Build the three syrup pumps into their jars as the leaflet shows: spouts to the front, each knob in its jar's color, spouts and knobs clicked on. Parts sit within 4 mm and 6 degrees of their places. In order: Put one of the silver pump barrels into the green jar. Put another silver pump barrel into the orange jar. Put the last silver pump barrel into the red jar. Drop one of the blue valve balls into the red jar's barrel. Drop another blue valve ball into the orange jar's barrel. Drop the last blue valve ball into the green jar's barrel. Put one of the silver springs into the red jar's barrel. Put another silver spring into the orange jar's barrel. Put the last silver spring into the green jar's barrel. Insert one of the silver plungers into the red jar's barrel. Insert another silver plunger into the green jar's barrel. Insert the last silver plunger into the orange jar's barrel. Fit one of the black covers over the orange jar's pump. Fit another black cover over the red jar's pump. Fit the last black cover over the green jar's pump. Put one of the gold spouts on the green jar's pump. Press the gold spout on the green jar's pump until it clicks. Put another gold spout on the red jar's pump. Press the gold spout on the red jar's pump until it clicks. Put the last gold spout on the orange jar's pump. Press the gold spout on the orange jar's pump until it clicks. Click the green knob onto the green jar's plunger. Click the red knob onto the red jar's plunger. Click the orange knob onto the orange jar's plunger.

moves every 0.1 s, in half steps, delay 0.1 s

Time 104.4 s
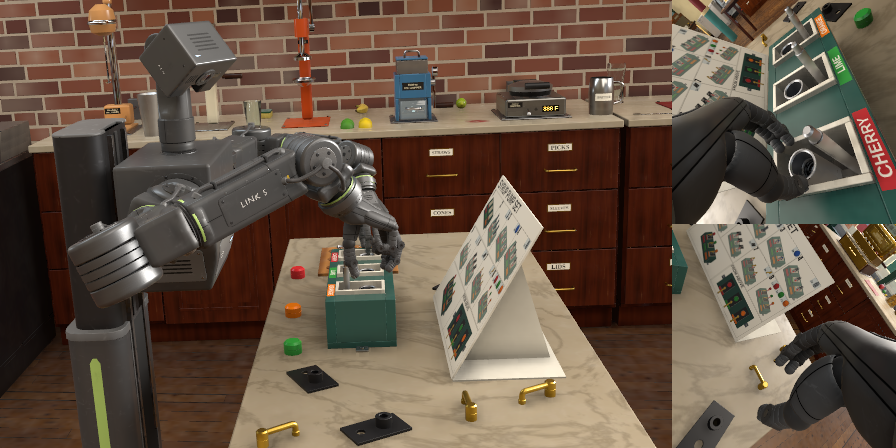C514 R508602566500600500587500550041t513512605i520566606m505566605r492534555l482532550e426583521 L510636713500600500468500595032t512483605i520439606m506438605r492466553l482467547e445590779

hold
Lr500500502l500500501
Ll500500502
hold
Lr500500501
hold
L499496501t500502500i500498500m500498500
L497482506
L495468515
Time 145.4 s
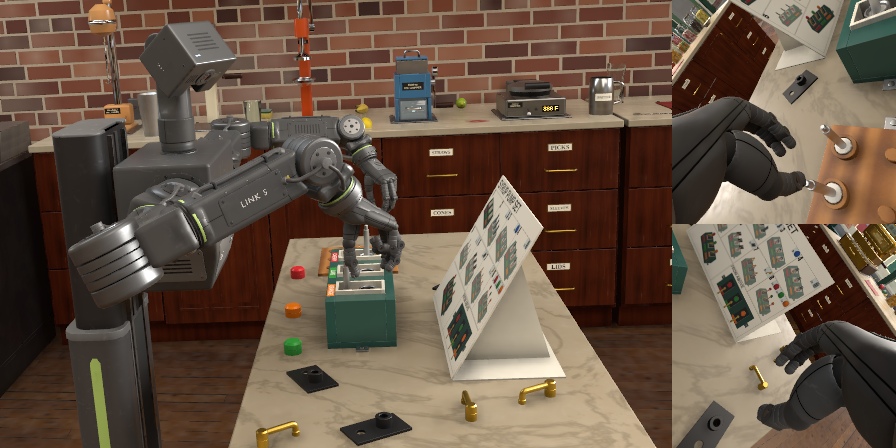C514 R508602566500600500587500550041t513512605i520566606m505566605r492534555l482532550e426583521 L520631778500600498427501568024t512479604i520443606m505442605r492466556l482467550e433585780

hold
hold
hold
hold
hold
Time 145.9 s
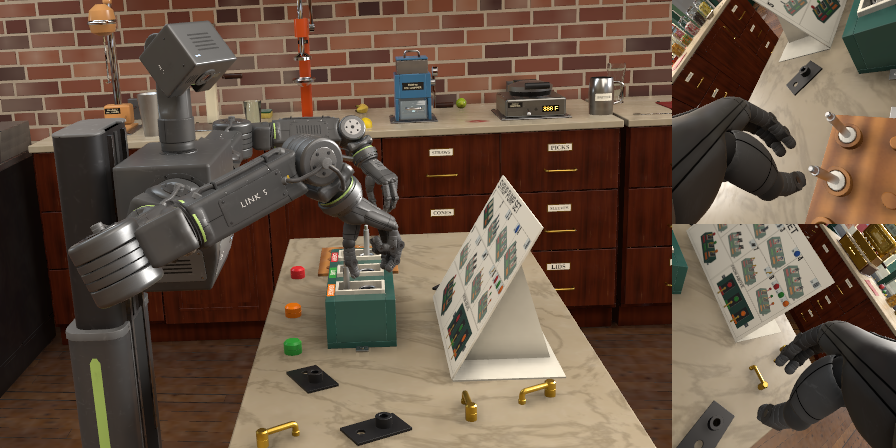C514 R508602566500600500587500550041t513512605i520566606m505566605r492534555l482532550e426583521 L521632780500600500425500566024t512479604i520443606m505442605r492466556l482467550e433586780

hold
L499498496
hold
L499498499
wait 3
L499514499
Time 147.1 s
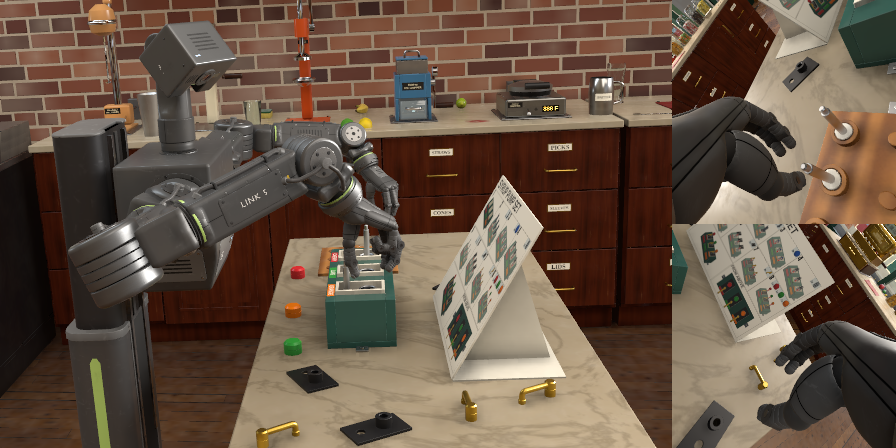C514 R508602566500600500587500550041t513512605i520566606m505566605r492534555l482532550e426583521 L521637780500600499425500566024t512479604i520443606m505442605r492466556l482467550e434586780

L497546500
L497528500
L497514500
hold
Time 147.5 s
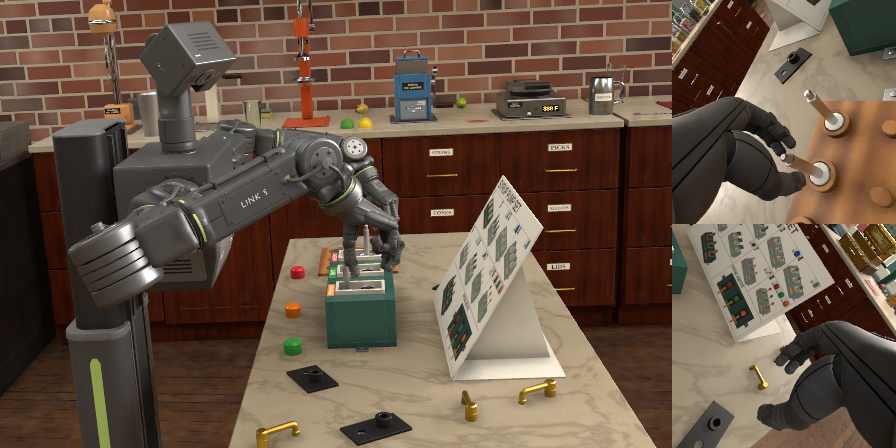C514 R508602566500600500587500550041t513512605i520566606m505566605r492534555l482532550e426583521 L521645780500600499425500566024t512479604i520443606m505442605r492466556l482467550e435587780

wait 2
Lt500497500i500504500m500503500
Lt500495500i500506500m500505500
Lt500495500i500506500m500505500
Lt500495500i500507500m500505500
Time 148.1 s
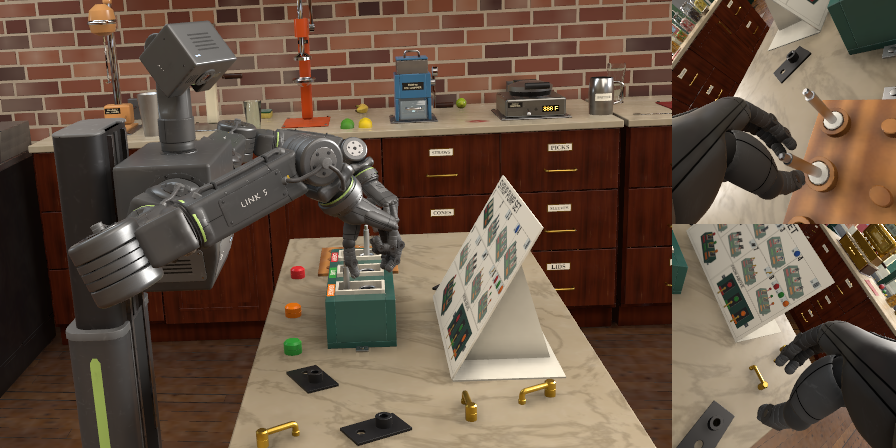C514 R508602566500600500587500550041t513512605i520566606m505566605r492534555l482532550e426583521 L521645780500600500425500566019t512477605i520446606m505445605r492466556l482467550e435587780

Lt500496500i500506500m500505500
Lt500496500i500507500m500505500
Lt500495500i500507499m500505500
Lt501500500i500502499m500505500
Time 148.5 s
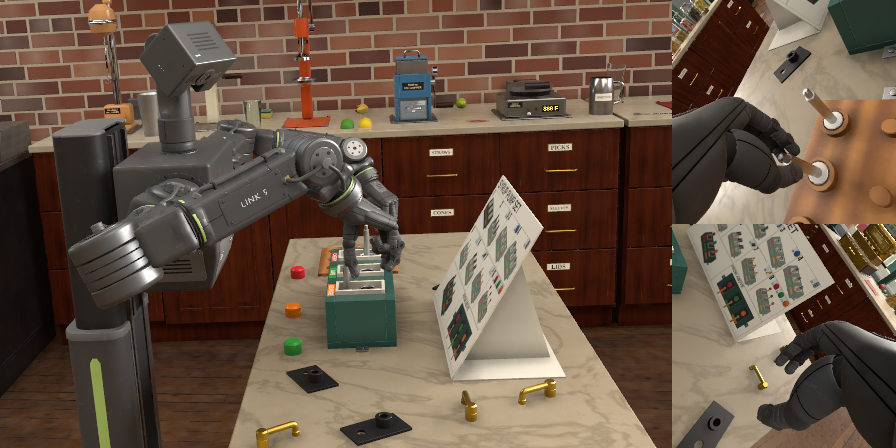C514 R508602566500600500587500550041t513512605i520566606m505566605r492534555l482532550e426583521 L521645780500600500425500566008t512472605i520452606m505451605r492466556l482467550e435587780

Lt501496499i499504499m500501499
Lt501491497i498505498m500502498r500500498l501500499
Lt501489497l501500498
Lt501492498r500500497
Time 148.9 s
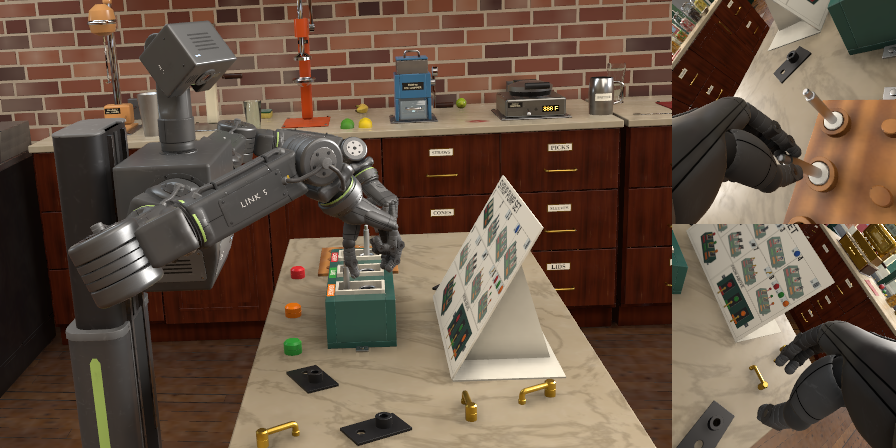C514 R508602566500600500587500550041t513512605i520566606m505566605r492534555l482532550e426583521 L521645780500600500425500566006t512472605i520455606m506452605r492466555l482467550e435587780

Lm499503499l500500498
Lr500500498l500500498
Lr500500498l500500498
Lr500500498l500500498
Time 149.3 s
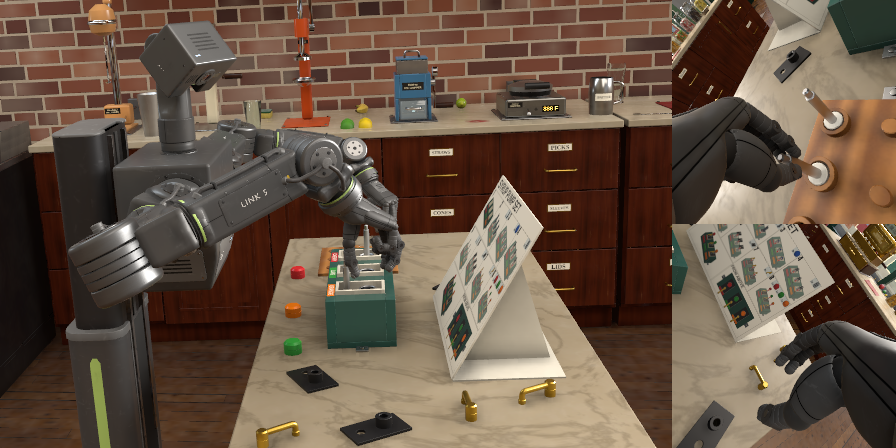C514 R508602566500600500587500550041t513512605i520566606m505566605r492534555l482532550e426583521 L521645780500600500425500566005t512471605i520455606m505452605r492466552l482467547e435587780

Lt501492497r500500498
L499486499m500504498r500500498l500499498
L499468499r500499498
L499438496
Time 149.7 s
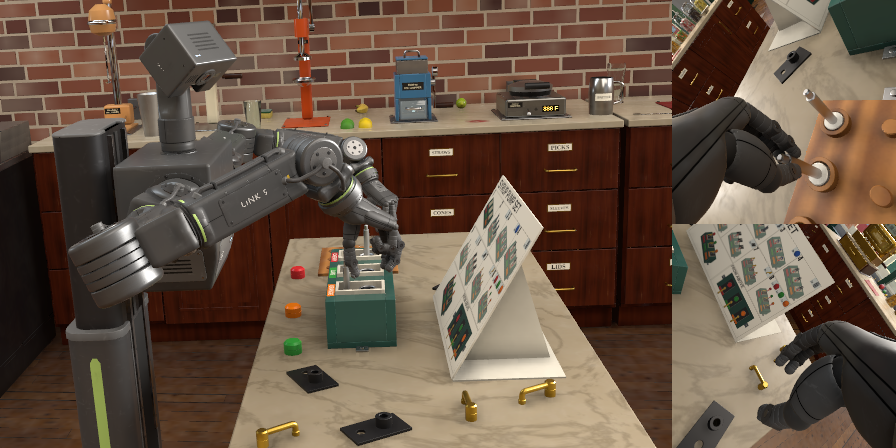C514 R508602566500600500587500550041t513512605i520566606m505566605r492534555l482532550e426583521 L521644780500600500425500566004t512471604i520455606m505453605r492466550l482466545e435587780

L497408491501502501500l500499499
L495388472500504500500t502491497i499505498r499499499
L491384448500508500500
L489400419500512500500r500499499l500500499
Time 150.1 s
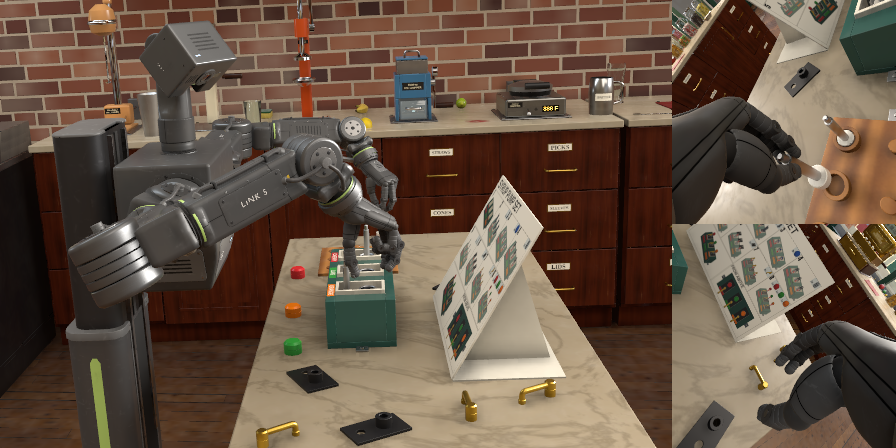C514 R508602566500600500587500550041t513512605i520566606m505566605r492534555l482532550e426583521 L520630778500600500426500567004t512470604i520455606m505453605r492465548l482465544e433585780

L485420395500518500500m500504498r500499499
L485438378500520500500
L483450370500522500500
L483456367499522501500
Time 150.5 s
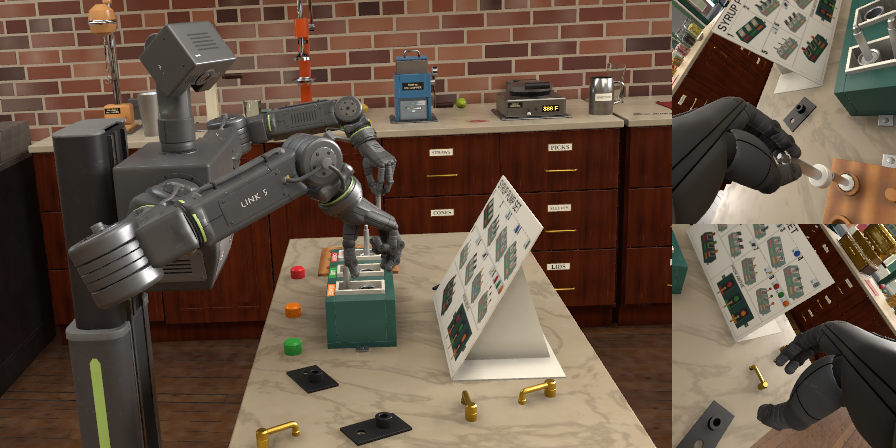C514 R508602566500600500587500550041t513512605i520566606m505566605r492534555l482532550e426583521 L518617761500600501432500574004t512470604i520455606m505453605r491464547l482465543e432584780

L481458365499522501500
L481458365497522500500
L483458364497522500500
L483460364497522500500
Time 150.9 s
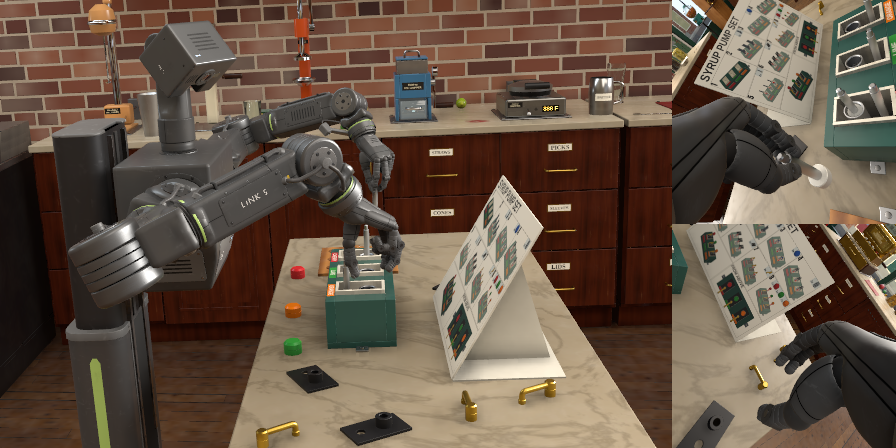C514 R508602566500600500587500550041t513512605i520566606m505566605r492534555l482532550e426583521 L516610739500600501442499581004t512470604i520455606m505453605r491464547l482465543e435585780

L484460365499522501500
Re499500501 L481458365499522501500e592518483
L481458365499522501500e601512478
Re499498501 L481460365499522499500e601492469
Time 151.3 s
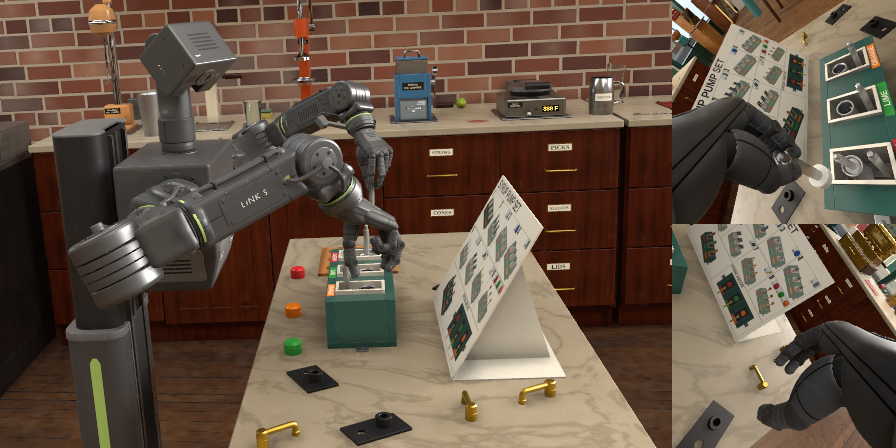C514 R508602566500600500587500550041t513512605i520566606m505566605r492534555l482532550e426583521 L513603717500600501452499588004t512470604i520455606m505453605r491464547l482465543e448589778

L483462367499522499500e598474461
L483480375499520499500e586468462
L484506388499518501500e568472467
L486540411499514501500t500491498e549490475
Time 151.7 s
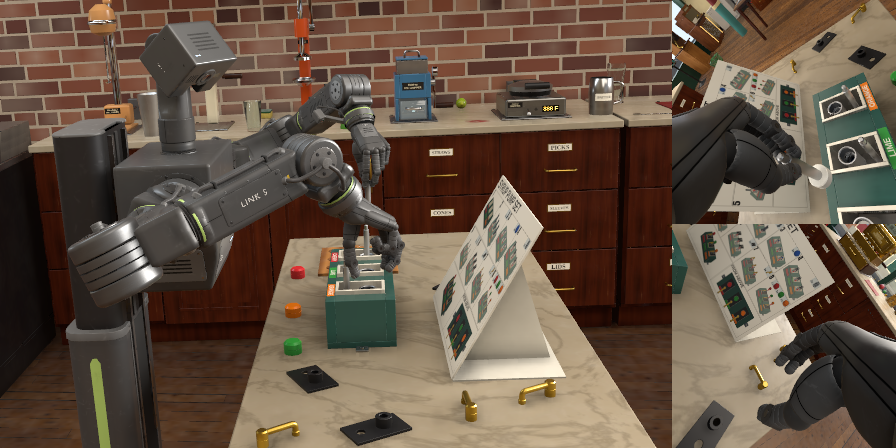C514 R508602566500600500587500550041t513512605i520566606m505566605r492534555l482532550e426583521 L510598693500600501464499593004t512470604i520455606m505453605r491464547l482465543e467585771

L490566443497510500500e523506486
L493584470
L496590490
L496584499
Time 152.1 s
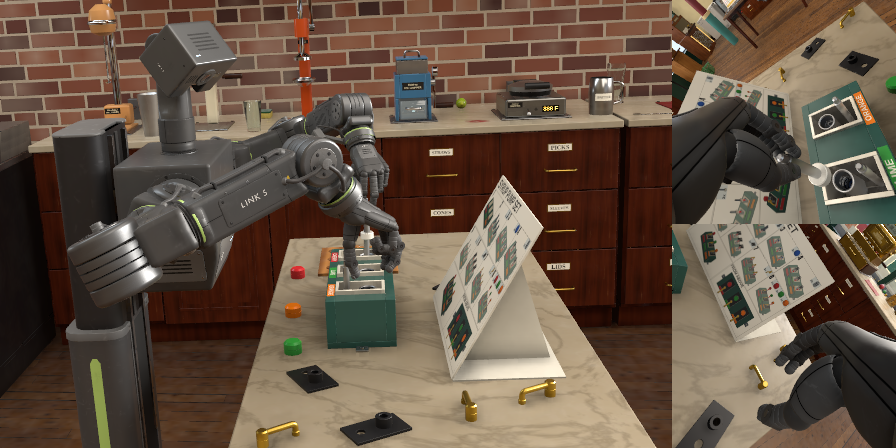C514 R508603566500600500587500550041t513512605i520566606m505566605r492534555l482532550e425583521 L509609686500600501468499595004t511470604i520455606m505452605r491464547l482465543e470586770

L497572500
L497552500
hold
Lt502493498
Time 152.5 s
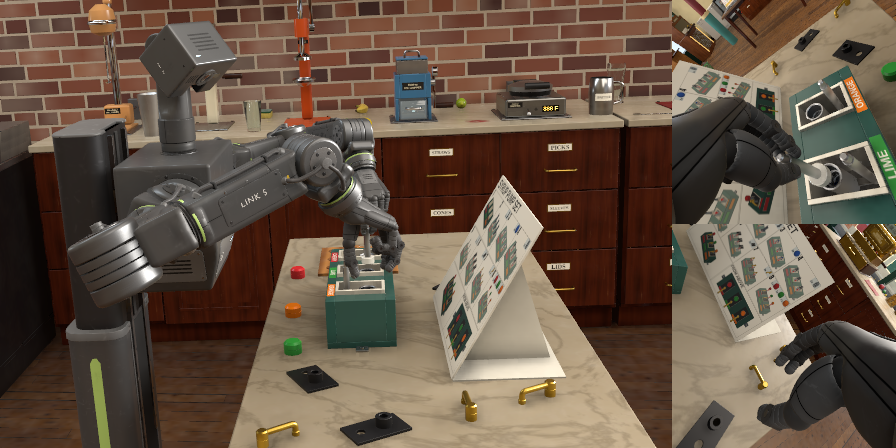C514 R508602566500600500587500550041t513512605i520566606m505566605r492534555l482532550e426583521 L509620685500600500468500595004t511470604i520455606m505452605r491464547l482465543e468590771

Lt502494498i499504499l500500501
L499500501r500501501
hold
L499500501
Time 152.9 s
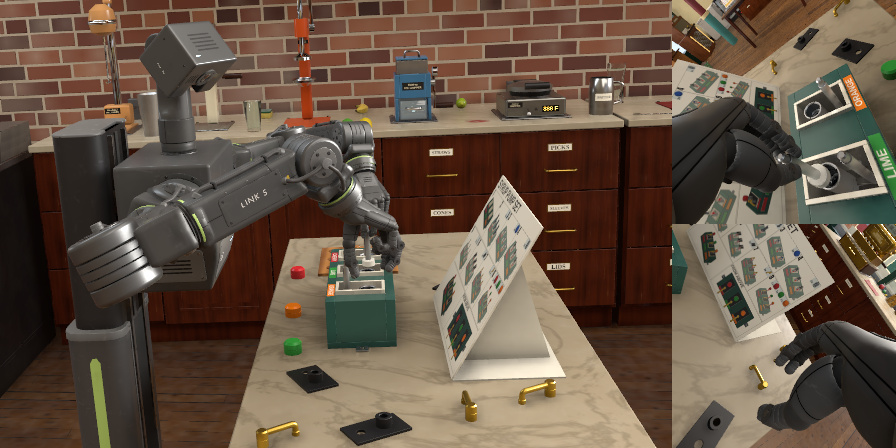C514 R508602566500600500587500550041t513512605i520566606m505566605r492534555l482532550e426583521 L509621685500600500468500595004t512471604i520455606m505452605r491464548l481465544e467591771

L496504501
L494508500499500501500
L493510501
L494512500
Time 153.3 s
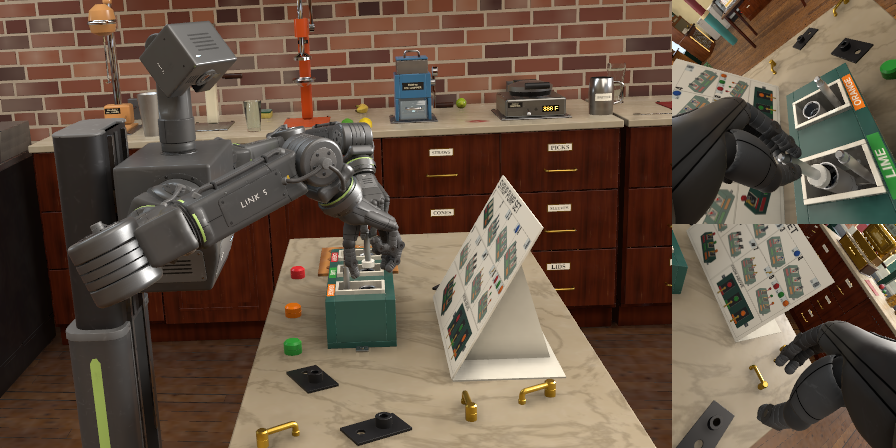C514 R508602566500600500587500550041t513512605i520566606m505566605r492534555l482532550e426583521 L509622685499600500468500595004t512471604i520455606m505453605r492465548l481465544e467591771

L496512501
L497514500
L499514501
L499514501
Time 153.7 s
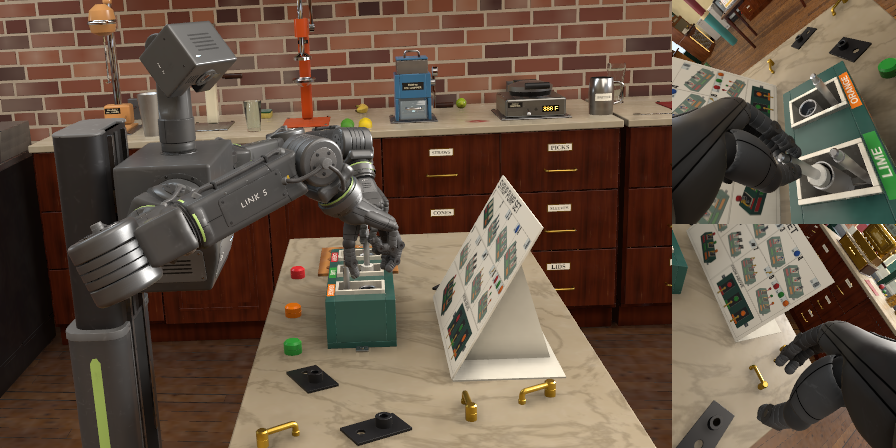C514 R508602566500600500587500550041t513512605i520566606m505566605r492534555l482532550e426583521 L508624685499600500468500595004t512471604i520455606m505453605r492465548l481465544e467592772

L499514501
L499514501
L497512500
L497508500
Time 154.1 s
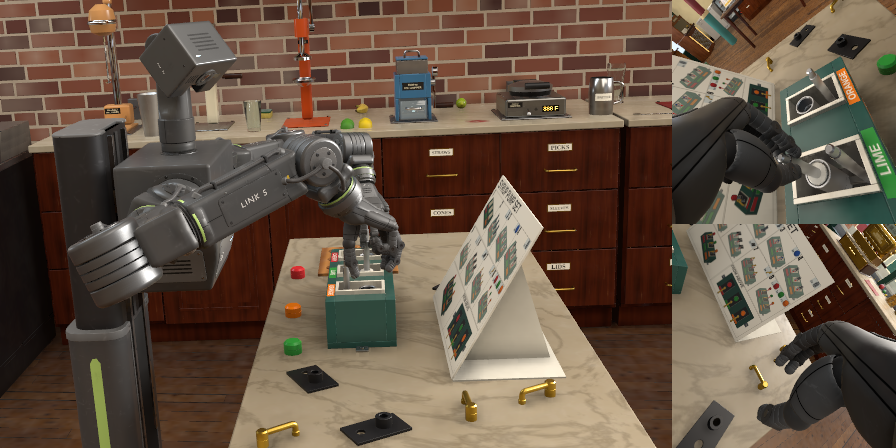C514 R508602566500600500587500550041t513512605i520566606m505566605r492534555l482532550e426583521 L509627685499600500468500595004t512471604i520455606m505453605r492465548l481465544e466593772

hold
L499502501
hold
hold
hold
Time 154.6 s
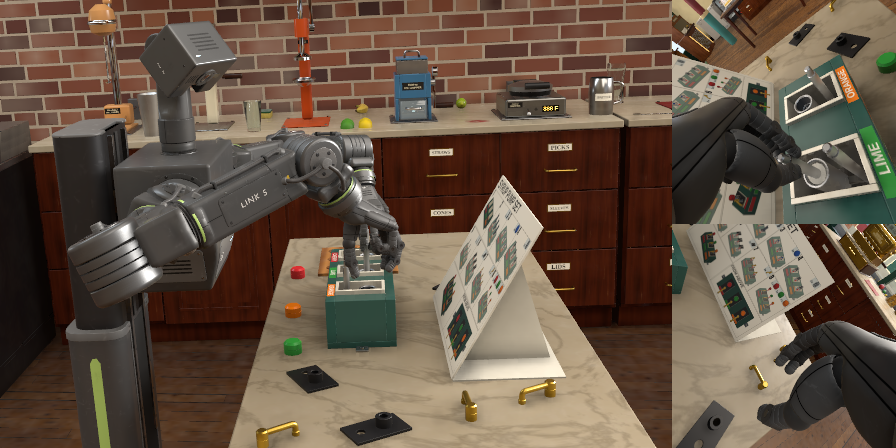C514 R508602566500600500587500550041t513512605i520566606m505566605r492534555l482532550e426583521 L509628685499600500468500595004t512471604i520455606m505453605r492465548l481465544e466593772

hold
hold
L497498503
hold
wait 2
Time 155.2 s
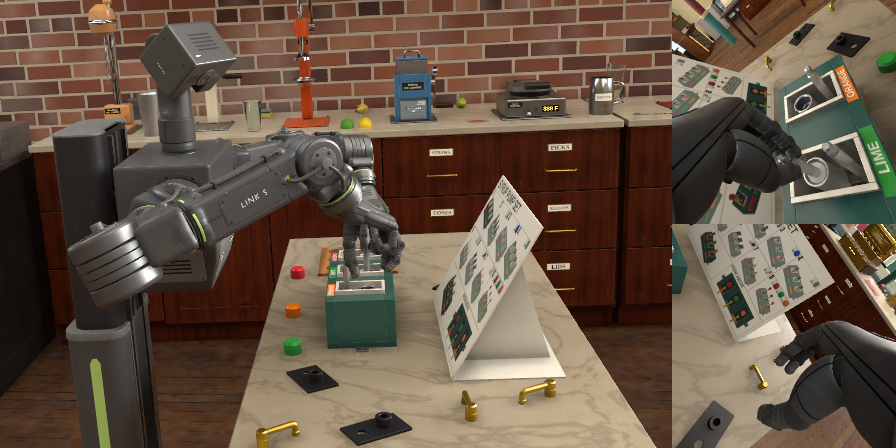C514 R508602566500600500587500550041t513512605i520566606m505566605r492534555l482532550e426583521 L508628686499600500468500595004t512471604i520455606m505453605r492465548l481465544e466593772

L499500501t501494498m500503499r500500501
Lt500497499i500501499m500501499
Lt500501500i500499500m500499500r500500499
Lt500501500r500500499
Lt500502500i500498500m500498500
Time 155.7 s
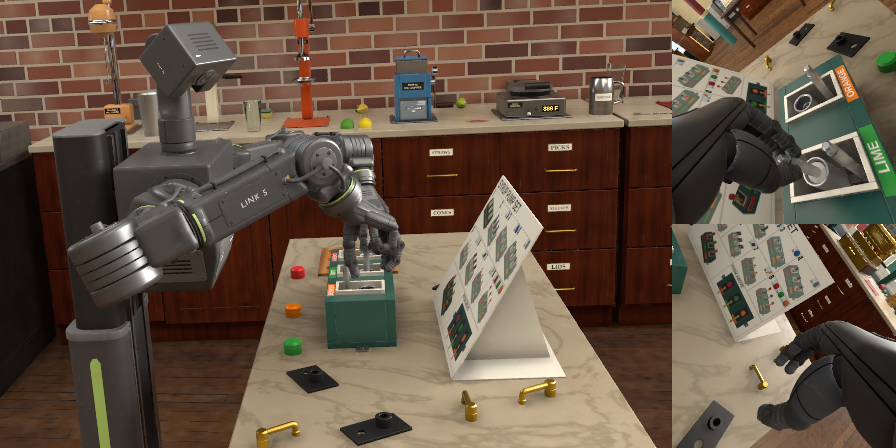C514 R508602566500600500587500550041t513512605i520566606m505566605r492534555l482532550e426583521 L509628686499600500468500595006t512472604i521455606m505452605r492465549l481465544e466593772

Lt500502500i500497500m500498500
Lt500504500i500495500m500495500r500500501
Lt501507500i499488500m500492500l501502502
Lt501505500i499490500r500502503l500501502
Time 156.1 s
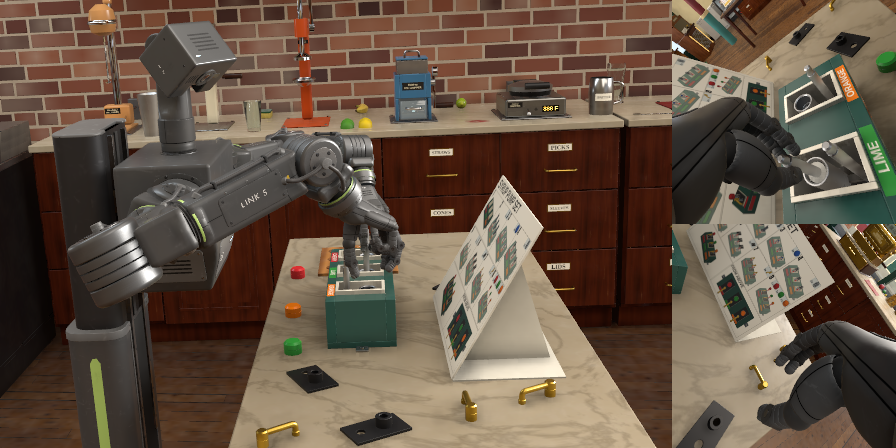C514 R508602566500600500587500550041t513512605i520566606m505566605r492534555l482532550e426583521 L509628686499600500468500595013t511475605i521451606m505448605r492465549l481465544e466593772

Lr500503503l501502503
Li500498500r500502503l500501504
Lr500500502
Lr500500502
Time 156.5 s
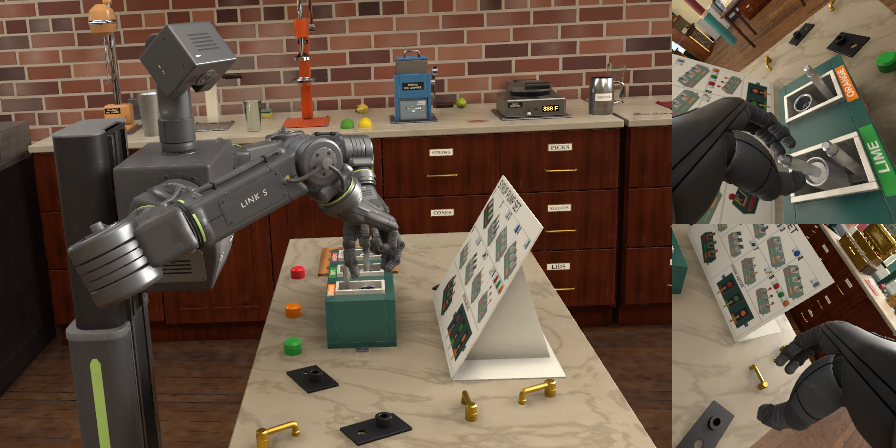C514 R508602566500600500587500550041t513512605i520566606m505566605r492534555l482532550e426583521 L509628686499600500468500595024t512479604i520442606m505442605r492467552l482467547e466593772

Ll501500501
Lr500500502l501500501
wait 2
L499478501r500499501
L500456508
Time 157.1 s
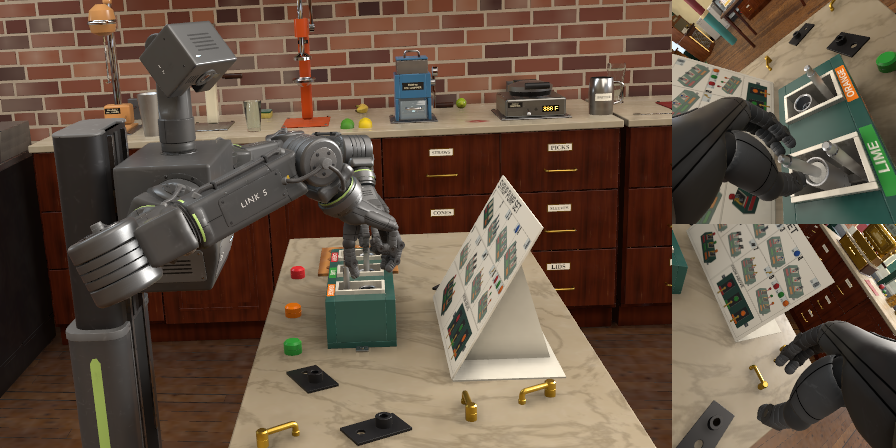C514 R508602566500600500587500550041t513512605i520566606m505566605r492534555l482532550e426583521 L509628686499600500468500595025t512479604i520442606m505442605r492467555l482468550e466593772

L502438537500496500500
L509434572500492500500
L512452605500486500500
L516476626500484500500
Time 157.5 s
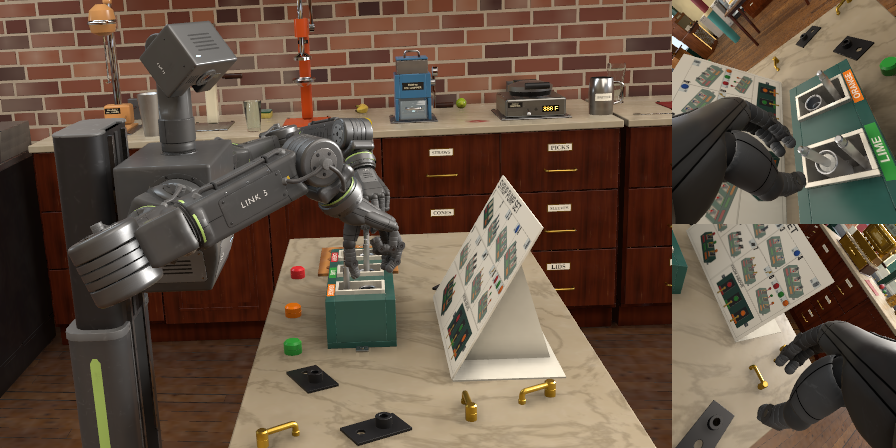C514 R508603565500600501587500550041t513512605i520566606m505566605r492534555l482532550e426583521 L510618692499600500466500594025t512479604i520442606m505442605r492466556l482468550e463590773

L519500638500482500500
L520514642501482501500
L520522642503482500500
L519526640503482500500
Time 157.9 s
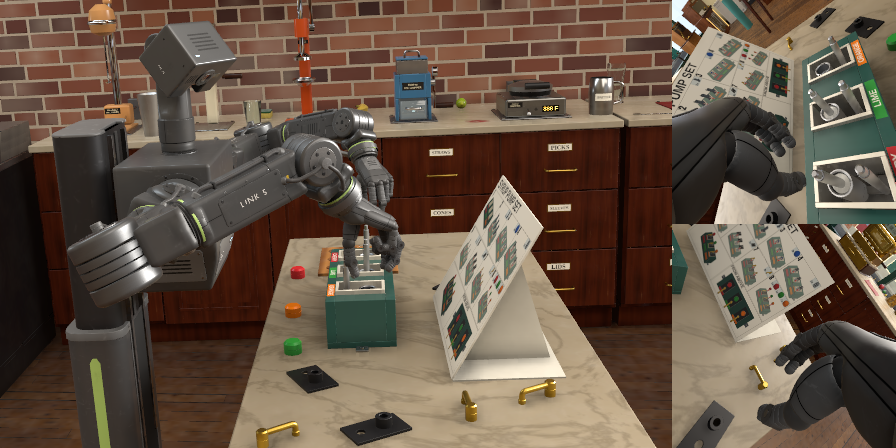C514 R508602566500600501587500550041t513512605i520566606m505566605r492534555l482532550e426583521 L513618715499600499456501590025t512479604i520442606m505442605r492466556l482468550e448589778

L517528639501482499500
L516530635501482499500
L516530632501482499500
L516532626503484500500
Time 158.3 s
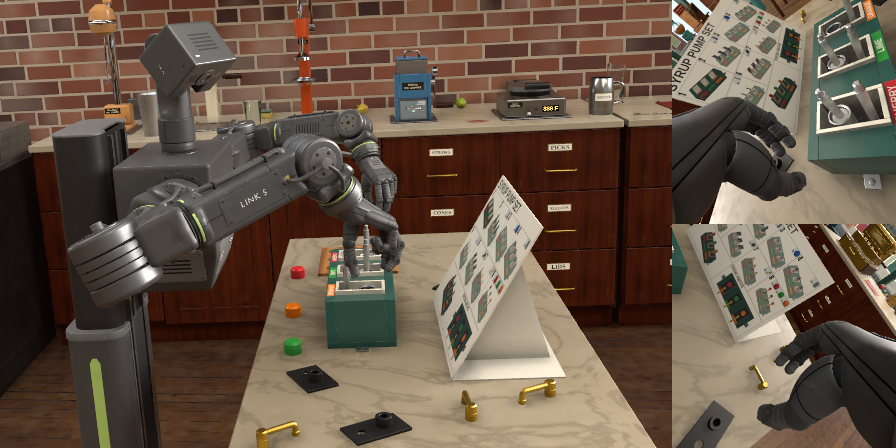C514 R508602566500600501587500550041t513512605i520566606m505566605r492534555l482532550e426583521 L516623737500600499448501585025t512479604i520442606m505442605r492466556l482468550e437587780

L515532619503484500500
L514532609503486500500
L510532588503488500500
L507530562503492500500
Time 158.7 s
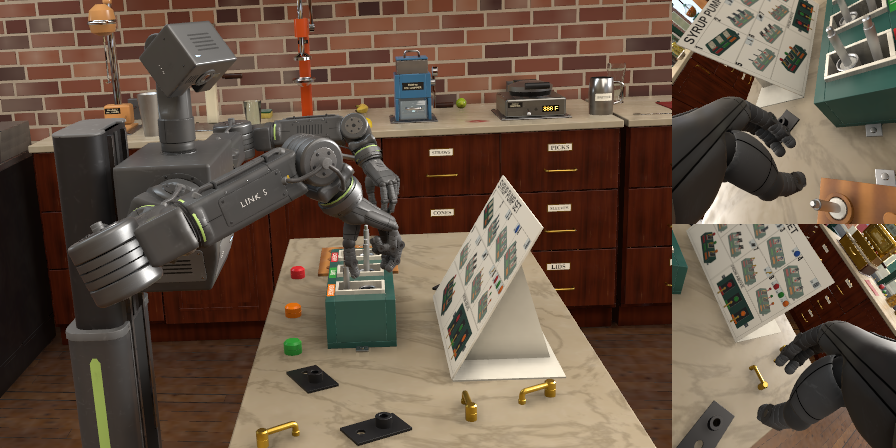C514 R508602566500600500587500550041t513512605i520566606m505566605r492534555l482532550e426583521 L519628757499600499440500580025t512479604i520442606m505442605r492466556l482468550e434587780

L504522535
hold
hold
hold
